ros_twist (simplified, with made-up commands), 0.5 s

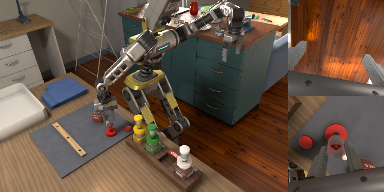R 189 -481 108, 0 0 -100, -50 -87 0, 33. L 475 141 331, 0 0 -100, 0 100 0, 110. Base. Camera 1089 -933 894, -66 51 -56, 65 76 -8

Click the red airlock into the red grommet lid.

right_twist: {linear: {x: 0.000, y: 0.001, z: -0.035}, angular: {x: 0.00, y: 0.01, z: 0.00}}
right_gripper: {position: 0.024}
left_twist: {linear: {x: 0.000, y: 0.000, z: 0.000}, angular: {x: 0.00, y: 0.00, z: 0.00}}
left_gripper: {position: 0.110}
cmd_vel: {linear: {x: 0.000, y: 0.000}, angular: {z: 0.000}}
